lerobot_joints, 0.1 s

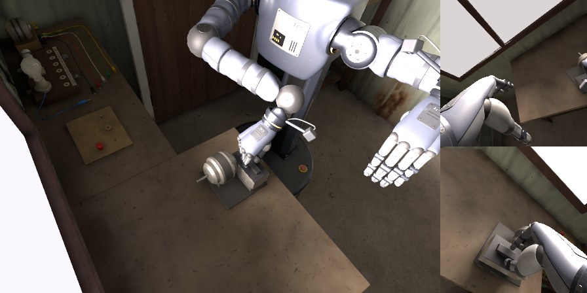R joints 87 -15 -93 81 -128 98 -75, 473 189 909, 0 0 -100, 99 -17 0, 12, tips 15 27 124, 15 63 126, 7 45 63, -10 42 57, -22 41 52. L joints 12 95 28 108 96 -91 20, 415 448 1171, 0 0 -100, -100 0 0, 96, tips 15 12 123, 21 -106 124, 4 -106 125, -13 -107 122, -28 -104 102. Torso joints 636. Base. Camera 905 433 1652, -44 -38 -81, -71 71 5
{"right_j1.pos": 87.2, "right_j2.pos": -15.4, "right_j3.pos": -93.2, "right_j4.pos": 81.0, "right_j5.pos": -128.0, "right_j6.pos": 97.6, "right_j7.pos": -75.2, "right_grip.pos": 12, "right_thumb_x.pos": 14.7, "right_thumb_y.pos": 27.2, "right_thumb_z.pos": 124.4, "right_index_x.pos": 15.1, "right_index_y.pos": 62.9, "right_index_z.pos": 125.7, "right_middle_x.pos": 6.5, "right_middle_y.pos": 45.3, "right_middle_z.pos": 63.1, "right_ring_x.pos": -9.8, "right_ring_y.pos": 42.2, "right_ring_z.pos": 57.0, "right_little_x.pos": -21.8, "right_little_y.pos": 41.4, "right_little_z.pos": 51.5, "left_j1.pos": 12.4, "left_j2.pos": 95.4, "left_j3.pos": 27.8, "left_j4.pos": 108.0, "left_j5.pos": 95.7, "left_j6.pos": -91.4, "left_j7.pos": 20.5, "left_grip.pos": 100, "left_thumb_x.pos": 15.0, "left_thumb_y.pos": 12.0, "left_thumb_z.pos": 123.1, "left_index_x.pos": 21.1, "left_index_y.pos": -105.6, "left_index_z.pos": 124.2, "left_middle_x.pos": 4.0, "left_middle_y.pos": -106.2, "left_middle_z.pos": 125.3, "left_ring_x.pos": -12.6, "left_ring_y.pos": -106.9, "left_ring_z.pos": 121.5, "left_little_x.pos": -28.2, "left_little_y.pos": -104.4, "left_little_z.pos": 102.2, "t1.pos": 635.9, "forward.pos": 0.0, "left.pos": 0.0, "turn_left.pos": 0.0}

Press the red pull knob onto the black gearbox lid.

{"right_j1.pos": 88.3, "right_j2.pos": -15.4, "right_j3.pos": -92.2, "right_j4.pos": 81.2, "right_j5.pos": -127.1, "right_j6.pos": 98.3, "right_j7.pos": -75.7, "right_grip.pos": 16, "right_thumb_x.pos": 14.7, "right_thumb_y.pos": 26.2, "right_thumb_z.pos": 124.4, "right_index_x.pos": 14.4, "right_index_y.pos": 68.7, "right_index_z.pos": 125.7, "right_middle_x.pos": 6.5, "right_middle_y.pos": 44.3, "right_middle_z.pos": 66.1, "right_ring_x.pos": -9.8, "right_ring_y.pos": 41.1, "right_ring_z.pos": 61.0, "right_little_x.pos": -20.8, "right_little_y.pos": 39.4, "right_little_z.pos": 57.5, "left_j1.pos": 12.4, "left_j2.pos": 95.3, "left_j3.pos": 27.8, "left_j4.pos": 108.1, "left_j5.pos": 95.6, "left_j6.pos": -91.5, "left_j7.pos": 20.5, "left_grip.pos": 100, "left_thumb_x.pos": 15.0, "left_thumb_y.pos": 12.0, "left_thumb_z.pos": 123.1, "left_index_x.pos": 21.1, "left_index_y.pos": -105.6, "left_index_z.pos": 124.2, "left_middle_x.pos": 4.0, "left_middle_y.pos": -106.2, "left_middle_z.pos": 125.3, "left_ring_x.pos": -12.6, "left_ring_y.pos": -106.9, "left_ring_z.pos": 121.5, "left_little_x.pos": -28.2, "left_little_y.pos": -104.4, "left_little_z.pos": 102.2, "t1.pos": 636.2, "forward.pos": 0.0, "left.pos": 0.0, "turn_left.pos": 0.0}
